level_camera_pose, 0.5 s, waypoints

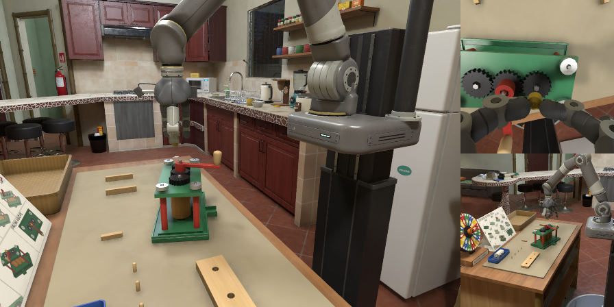R -157 184 814, -1 100 4, -13 -4 99, 9, tips 0 -20 159, 30 103 173, 0 13 160, -30 95 176. Base. Camera 412, 0 26 96, 100 0 0
R461546453499600504487496599009t500500500i500500500m500500500r500500500 B500500500

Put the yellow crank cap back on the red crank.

R466546442500600503488497599000t500515490i500495502m500479488
